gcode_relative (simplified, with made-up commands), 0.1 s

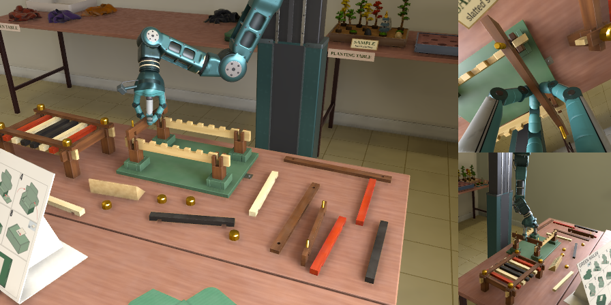R 354 -320 880, 0 -9 -100, -87 -49 5, 8, tips 0 -10 150, 15 9 152, -8 5 149. Base. Camera 1479 405 1466, -82 -33 -47, -38 93 0

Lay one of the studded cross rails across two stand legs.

G91 G1 X0.1 Y0.3 Z-1.0 A-0.1 B0.0 C-0.2 S0.0
